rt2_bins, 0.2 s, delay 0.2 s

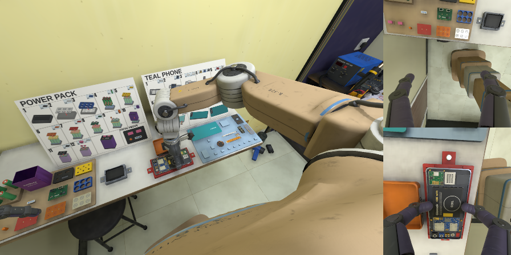R 397 -138 24, -2 1 -100, -99 14 2, 52, tips 0 -34 134, 0 34 135. L 329 309 235, 0 0 -100, 0 -100 0, 126, tips 0 75 146, 0 -74 147. Base. Head -30 50. Camera 85 -38 620, 55 -33 -77, -51 -86 0

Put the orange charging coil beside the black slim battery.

0 127 119 137 128 128 128 150 128 128 128 128 128 128 128 128 128 128 128 128 0 128 128 128 128 128 128 128 128 128 128 128
